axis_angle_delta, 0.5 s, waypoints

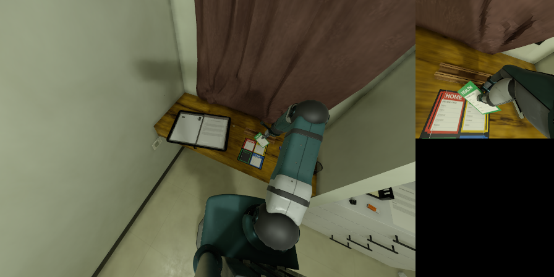R 645 -137 906, -3 32 -95, 74 -63 -24, 0, tips 16 42 124, 22 54 125, 5 54 125. Base. Camera 11 183 1734, 56 8 -82, 14 -99 0

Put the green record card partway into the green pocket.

position: -4.4 8.1 -2.0; rotation: 0.45 0.26 -0.86 34.2; thumb: 0.0 0.8 -0.3; index: -0.1 -0.4 -0.1; middle: -0.1 -0.3 -0.2
base: 0.0 0.0 0.0
